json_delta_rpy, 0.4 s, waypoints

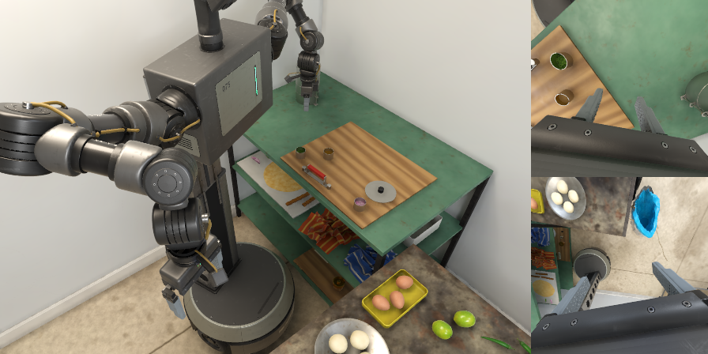R 372 -516 464, 0 0 -100, 0 -100 0, 110. L 73 553 170, 0 0 -100, -38 92 0, 57. Base. Camera 721 -780 1163, -40 60 -70, 85 52 -4

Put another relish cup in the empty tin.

{"right": {"position": {"x": 0.2, "y": 0.3, "z": 0.2}, "rotation": {"roll": 0.0, "pitch": -0.1, "yaw": 0.0}}, "left": {"position": {"x": 52.8, "y": -145.8, "z": -74.5}, "rotation": {"roll": -0.2, "pitch": 0.0, "yaw": 0.0}}}
